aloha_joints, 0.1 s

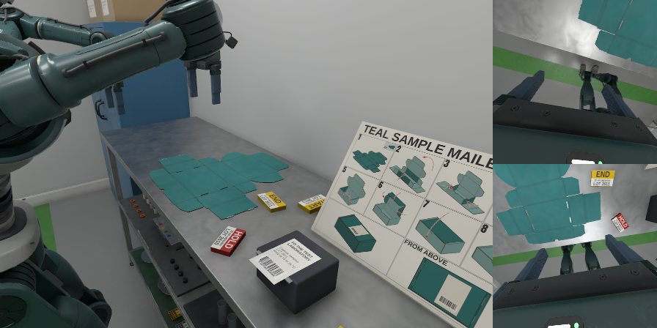R joints 109 20 -92 82 -73 97 -117, 484 -58 313, 0 0 -100, 0 -100 0, 110. L joints -24 115 29 127 110 -79 46, 341 306 237, 0 0 -100, 0 -100 0, 110. Torso joints 463. Base. Camera 75 -799 474, 55 74 -40, 80 -60 -1
[-0.424, 2.006, 0.506, 2.216, 1.915, -1.371, 0.809, 1.00, 1.908, 0.341, -1.598, 1.424, -1.267, 1.700, -2.042, 1.00, 0.463, 0.000, 0.000, 0.000]

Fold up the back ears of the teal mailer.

[-0.423, 2.007, 0.507, 2.218, 1.916, -1.371, 0.812, 1.00, 1.908, 0.343, -1.598, 1.427, -1.267, 1.700, -2.042, 1.00, 0.463, 0.013, 0.028, -0.016]
